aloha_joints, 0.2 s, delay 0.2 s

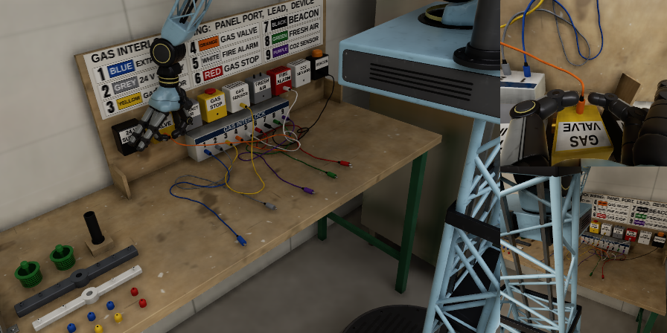R joints 0 72 23 79 -26 29 -61, 812 238 148, 5 17 -98, -2 99 17, 13, tips 0 -19 158, 30 125 157, 0 17 160, -30 118 163. Torso joints 831. Base. Camera -261 834 757, 65 -55 -53, -69 -72 -9
[-0.005, 1.254, 0.396, 1.375, -0.454, 0.510, -1.072, 0.09, 0.000, -0.019, 0.158, 0.030, 0.125, 0.157, 0.000, 0.017, 0.160, -0.030, 0.118, 0.163, 0.831, 0.000, 0.000, 0.000]

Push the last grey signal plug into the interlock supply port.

[-0.019, 1.164, 0.366, 1.501, -0.432, 0.460, -0.986, 0.09, 0.000, -0.020, 0.158, 0.030, 0.125, 0.156, 0.000, 0.017, 0.160, -0.030, 0.125, 0.157, 0.831, 0.000, 0.000, -0.001]
